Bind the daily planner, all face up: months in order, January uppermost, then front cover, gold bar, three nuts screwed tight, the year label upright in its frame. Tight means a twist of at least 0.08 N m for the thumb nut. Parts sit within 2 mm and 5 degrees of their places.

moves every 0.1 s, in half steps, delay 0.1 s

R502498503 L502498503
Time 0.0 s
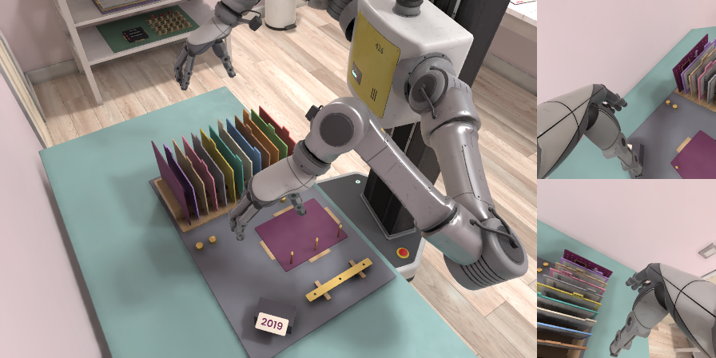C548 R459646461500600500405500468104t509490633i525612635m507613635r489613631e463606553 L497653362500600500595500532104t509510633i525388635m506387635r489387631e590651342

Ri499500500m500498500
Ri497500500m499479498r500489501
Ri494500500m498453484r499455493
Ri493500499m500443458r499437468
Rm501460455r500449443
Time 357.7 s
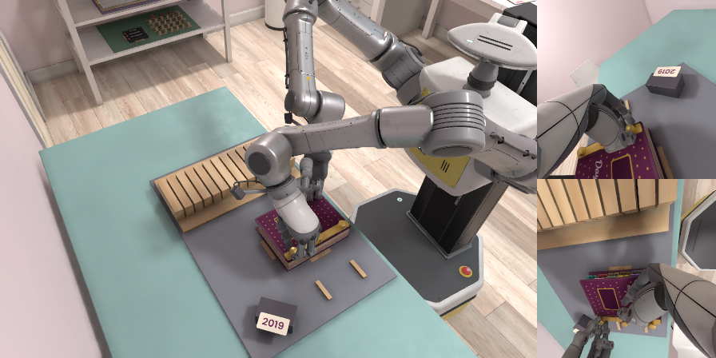C548 R518692403479518404504598517000t517539634i517563635m506547581r489543571e522615518 L512696371501600500438500579010t516466634i526439635m507441635r489456566e578617386

L500496500501614502500t500489497i499505498r500499497
Rm500503502 L500496500500616500500t500489497r500499497
L500498500501616502500t500489497r500499497e576480421
L501498502501616502500t500489497r500499498
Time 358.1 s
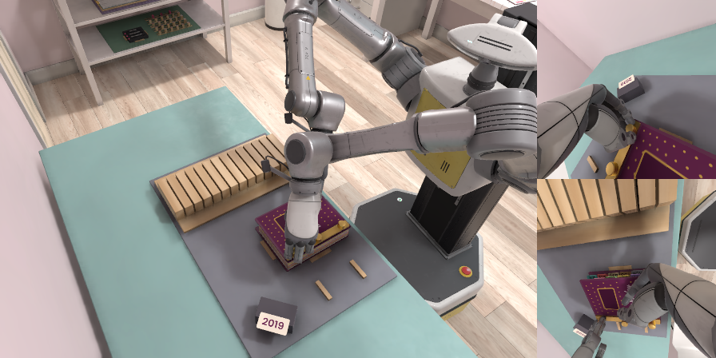C548 R518692403479518404504598517000t517539634i517563635m507547580r489543571e522615519 L511696371501600499516501599010t516466634i526439635m507441635r489455562e591608376

L502498503501614502500t500489497
L502498503504612502500t500490497m499506497r500498499e573528403
L502496503504608502500t500491497
L502498503503604500500t499491498i498507498
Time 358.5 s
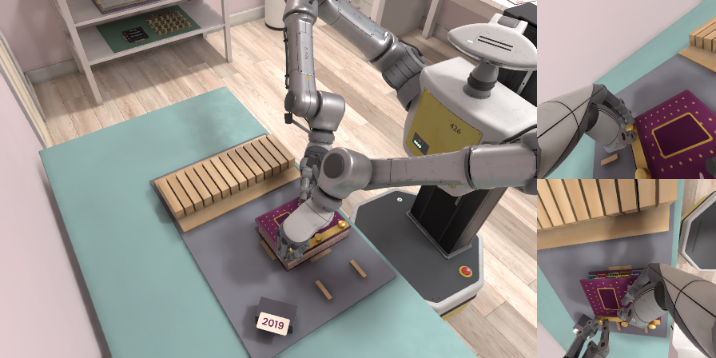C548 R518692403479518404504598518000t517539634i517563635m507547580r489543571e522615519 L511696371501600499584500555009t516464634i526438635m507440636r489453561e608609357

Rm500502503 L502498503503596500500t499492498e537530452
L501498504504590502500t499492498e523538457
L501496504504582502500t499492498e510558449
L502496503503578500500t499492497m500506497
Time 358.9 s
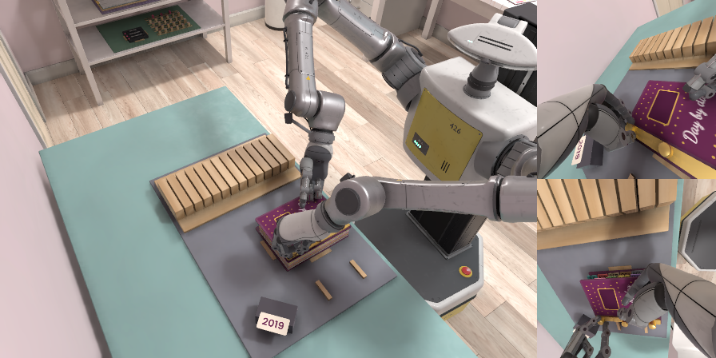C548 R518692403479518404504598518000t517539634i517563635m507547580r489543571e522615519 L511696371501600499599499489009t516464634i525439635m506440635r489453560e616616345

L502498503501578502500t499491497m500506497
L502498503501580502500t499491497i499506498
L502496503502586499500t499490497
L502496503502592499500t499490497e435576495
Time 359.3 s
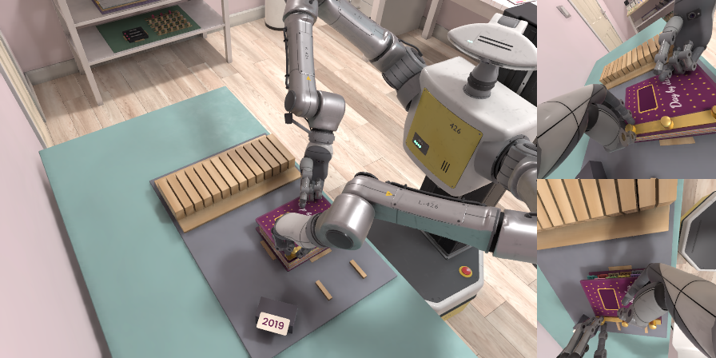C548 R518692403479518404504598518000t517539634i517563635m507547580r489543571e522615519 L511696371500600499577500436009t516465634i526439635m506441635r489453560e615631335

L502496503502600499500t498490497
L503496505500606500500t498490497e404556534
Rm499503503 L502498503499612498500t498490497
L502496503499612498500t498490497e392536572
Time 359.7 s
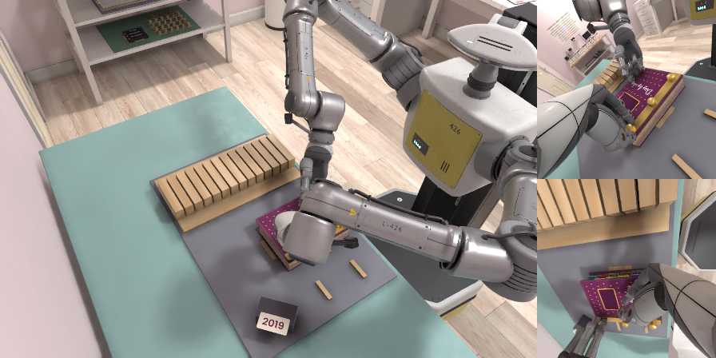C548 R518692403479518404504598518000t517539634i517563635m507547580r489543571e522615519 L512696372499600500512501401009t516465634i526439635m506441635r489453560e600646337

L504496502499596498500t498490497
L504496502496574498500t498490497i499505498e429506566
L503498500496542498500t498489497
Lt498489497m500504498
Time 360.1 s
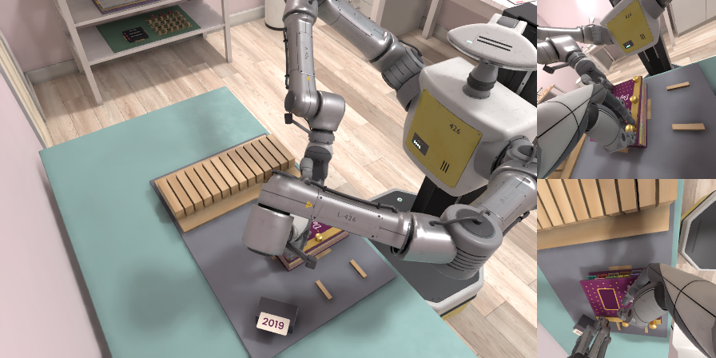C548 R518692403479518404505598518000t517539634i517563635m506547580r489543571e522615519 L512696372499600502451501413009t516466634i526440635m506442635r489453560e583651349

Lt498489497
Lt498489497i499504499
Lt498491498i499503499m500503499
L503496500497496500500t499497500i500501500m500501500
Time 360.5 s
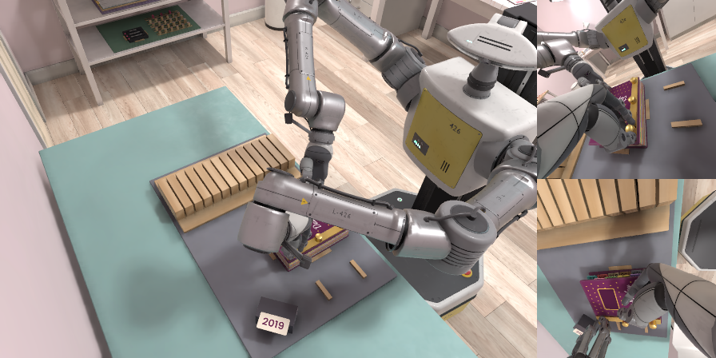C548 R518692403479518404504598518000t517539634i517563635m506547580r489543571e522615519 L512696372500600502449501414009t516466634i526440635m506442635r489453560e581651351

L503496500497488500500t500501500i500500499m500499500
L500496500497470500500i500499500
L500496500497448500500t500500499m500499499e535486470
L502498499497420500500t500500499i500499500m500499499
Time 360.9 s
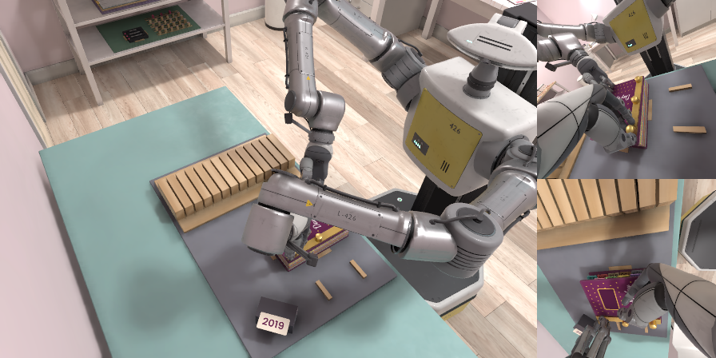C548 R518692403479518404504598518000t517539634i517563635m506547580r489543571e522615519 L512696372500600501462501408013t515469634i526439635m506440635r489453560e583650349

L502498499498398501500t500502500i500497500m500497500e589468439
Rm500503502 L500498497500390503500t499506500i500491500m500491500r500501503
L499496498500390503500t499505500m500488500r500503507e594448460
L500498500500396503500t500502500i500494500m500492500r500503507
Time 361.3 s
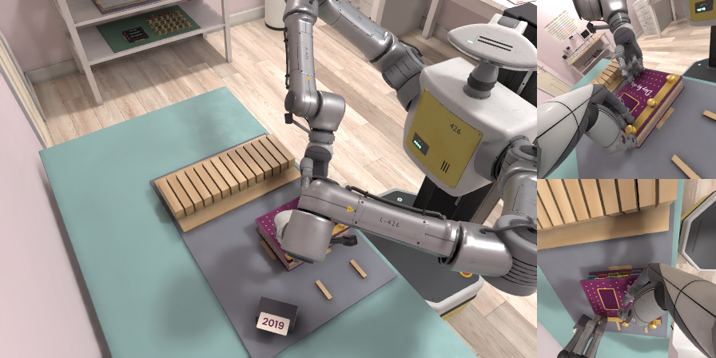C548 R518692403479518404504598518000t517539634i517563635m506547580r489543571e522615519 L512696372501600499532499405023t515473634i526433635m506434635r489454562e599644338

L500498500500402503500t500498500r500502506e570428499
Rm500503503 L500498500501410504500r500501504
L500496500501416504500t500497500r500500503e535412539
L500498500500420503500
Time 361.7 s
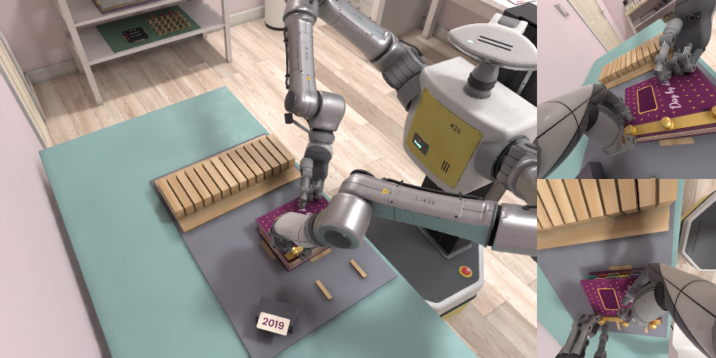C548 R518692403479518404504598518000t517539634i517563635m507547580r489543571e522615519 L511696372501600500585499448027t515472634i526429635m506428635r489457570e614629337

L501498502500424503500
Rm500502504 L503496500500426503500e495426565
L504498499498426501500e493474527
L502500499498418501500e483512497
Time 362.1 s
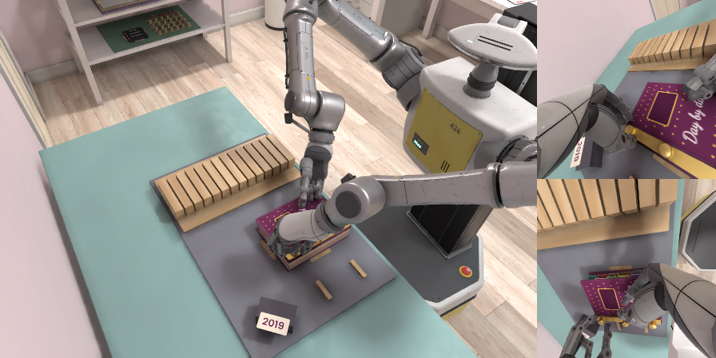C548 R518692403479518404504598518000t517539634i517563635m507547580r489543571e522615519 L511696372501600501600499501026t515470634i526429635m506428635r489456571e616611350

L502500499498406501500
L500498500497396502500
L500496503497392502500
Rm499503502 L501496502497390500500e420478591
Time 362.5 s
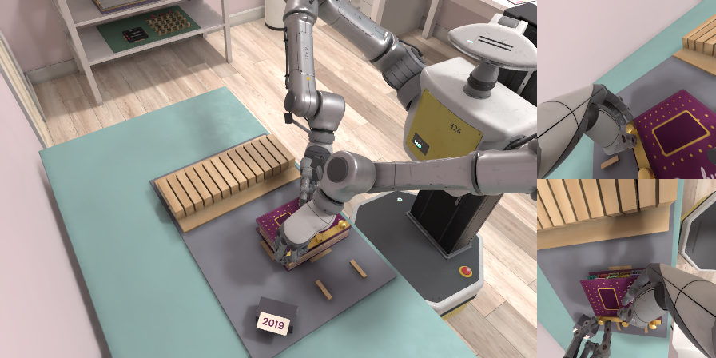C548 R518692403479518404504598518000t517539634i517563635m507547581r489543571e522615519 L511696371500600501575499566026t515470634i526429635m506428635r489456571e610610354

L502498499499386498500
L503498500496384498500e413502599
L503500500496386498500
L501498502496386498500
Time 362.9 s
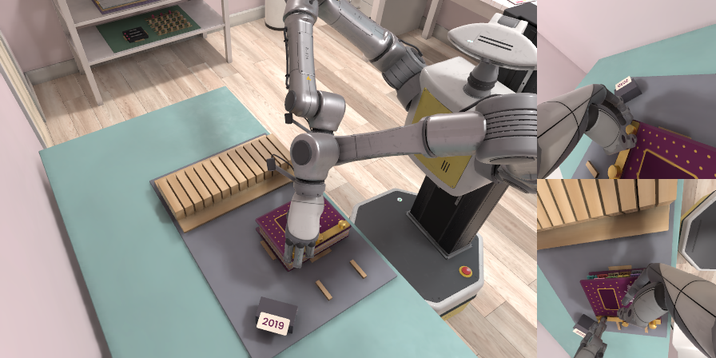C548 R518692403479518404504598518000t517539634i517563635m506547580r489543571e522615518 L512696371499600501502499600026t515470634i526429635m506428635r489456571e594607372

L503500500499386498500e420548564
L503500500499398498500
L503498500499418498500
L502498499499448498500
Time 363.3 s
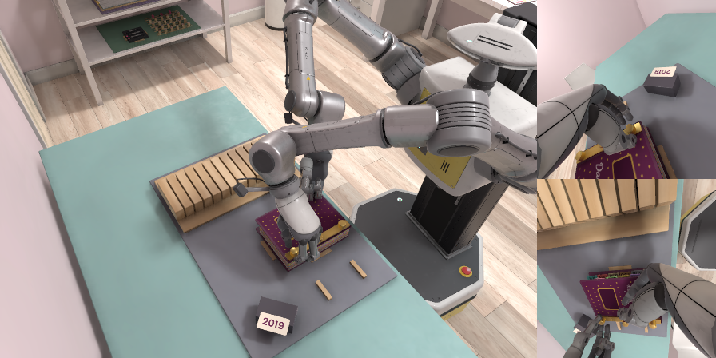C548 R518692403479518404505598517000t517539634i517563635m506547580r489543571e522615518 L512696371499600501432499573026t515470634i526429635m506428635r489456571e579615385

L502500499
Rm500503503
L502498499
hold
hold
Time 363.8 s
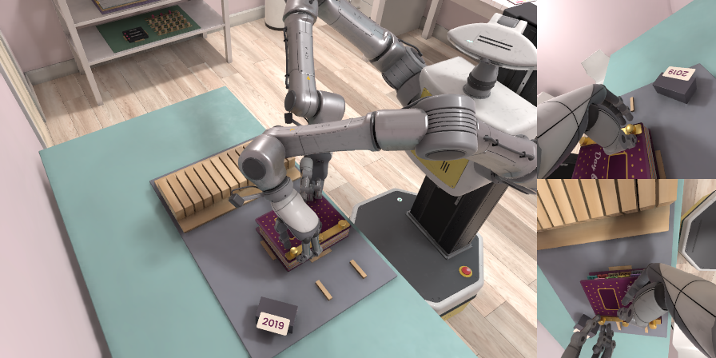C548 R518692403479518404504598517000t517539634i517563635m507547580r489543571e522615518 L512696371500600500421500562026t515470634i526429635m506428635r489456571e576619387

Lt500498500i500501500m500501500
Lt501496500i500504500m500504500
hold
Lt501496500i500504500m500504500
Lt501497500i500504500m500504500
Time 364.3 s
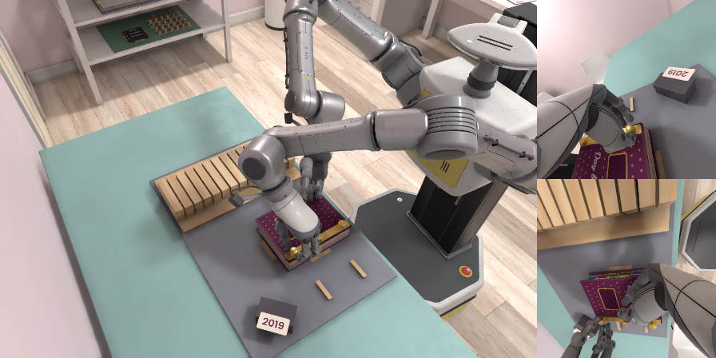C548 R518692403479518404504598518000t517539634i517563635m507547580r489543571e522615518 L512696371500600500421500562019t516467634i526432635m506432635r489456571e576619387

Lt500501500i500504500m500504500
L502498499500498500500i500504500m500504500
Li500504500m500504500
Li500504500m500504500
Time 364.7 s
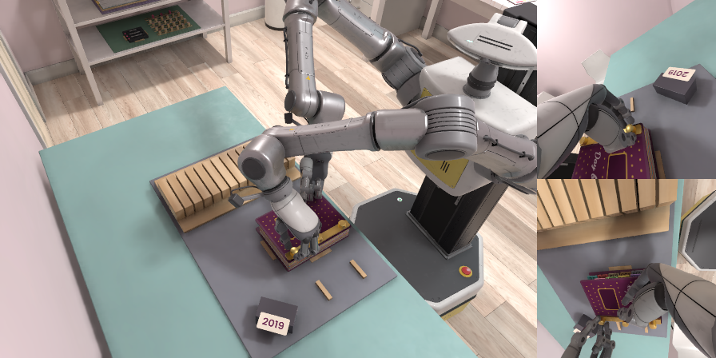C548 R518692403479518404504598518000t517539634i517563635m507547580r489543571e522615518 L512696371500600500421500561014t516467634i526437635m506437635r489456571e576619387

Lm501500500
Lt501492499i499503499m500502499
Lt502483495i498507497m500507496r500500497
Lt502479493i498509496m499509495
Lt501484495i498508497m499507497r500500497
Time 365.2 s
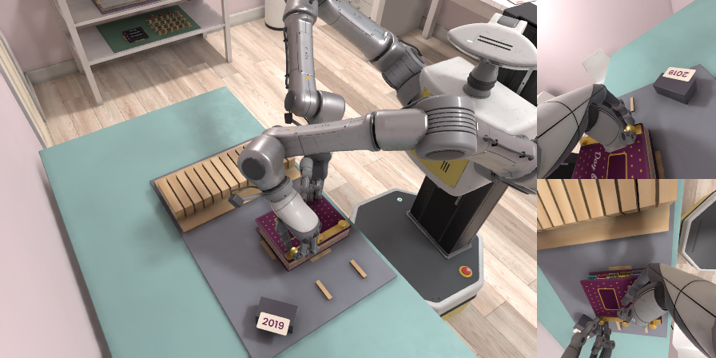C548 R518692403479518404504598518000t517539634i517563635m507547580r489543571e522615518 L512696371500600500421500561010t516465634i526439635m507439635r489456569e576619387

L503500500500508500500t501484495i498510497m499508497r500500497
L502500499500528500500t501484495m500508497r500500497
L502500499500554500500t501484495r500500497
Rm499502502 L502500499500582500500t501483495r500499497e540460481
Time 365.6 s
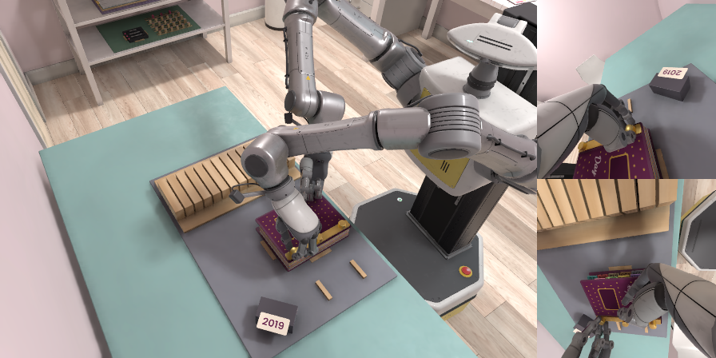C548 R518692403479518404504598517000t517539634i517563635m507547580r489543571e522615518 L512696371500600500430500572009t516464634i526440636m506439635r489456565e577618386

L502500499500602500500t501480493i498511495m500509496r500499497
L500498500501610502500t501477492m499510495r500499497
L500500500501612502500t502476491i497512495m499511495r500499498e572470432
Rm500502503 L500500500501612502500t501476491
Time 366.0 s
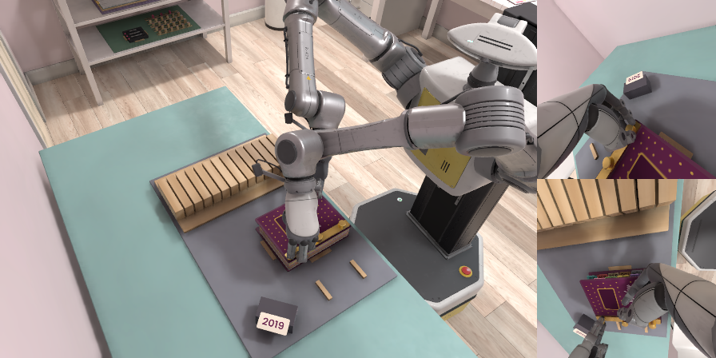C548 R518692403479518404504598517000t517539634i517563635m506547580r489543571e522615518 L511696371501600500497500600008t516464634i526440635m506439635r489455562e588609379

L500500500501612502500t501477491r500499499
L500500500501612502500t501477491e576514407
L500500500501610502500t501477491
Rm500503502 L501500502503606500500t501477491e564534417
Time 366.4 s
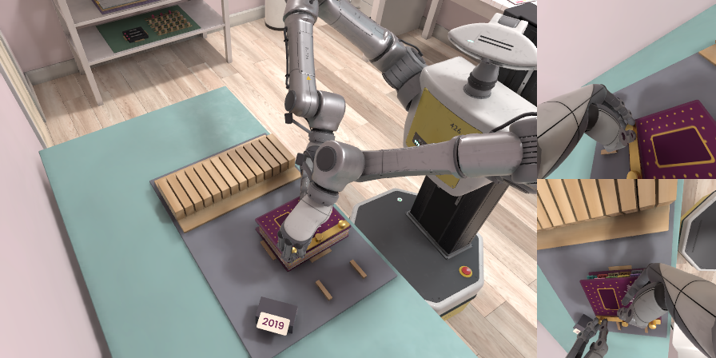C548 R518692403479518404504598518000t517539634i517563635m506547581r489543571e522615518 L511696371501600499571500570008t516463634i526440635m506439635r489454560e604608361

L501502502504600502500t500478492
L501500502504592502500t500478492e538532450
L501500502501586502500t500478492
L500500500501580502500t500478492m500512494
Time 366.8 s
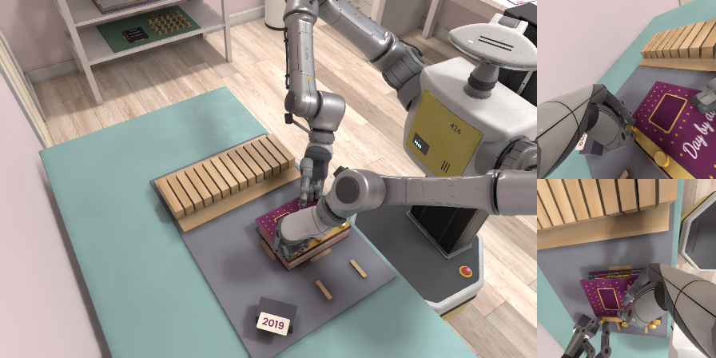C548 R518692403479518404504598518000t517539634i517563635m507547580r489543571e522615519 L511696372501600499600499506007t516463633i526440635m506439635r489454560e616614347

L500502500503576500500t500478492
L500504500502576499500t500478491
L501504502502578499500t499478492
L501504502502582499500t499478492m501510495e459584470
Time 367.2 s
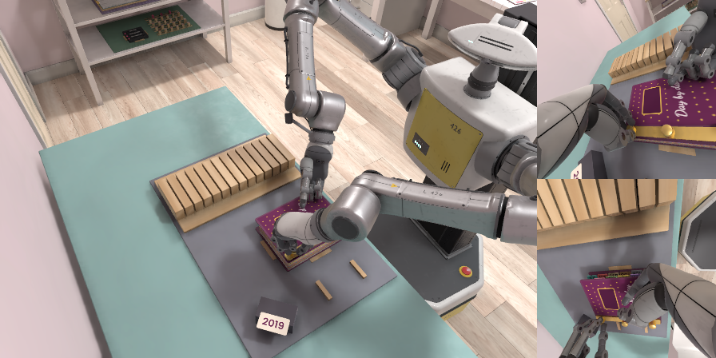C548 R518692403479518404504598518000t517539634i517563635m507547580r489543571e522615519 L511695372500600499587500451006t517462633i525441635m505441635r489454560e616625339

L501506502502588499500t499479492
L502506503500596497500t498480493i497513495e425574505
Rm500502503 L503506505502598496500t497486495i497511495m500506496
L505508507502588496500t500492497i498507497m500503497r500500501e417548532
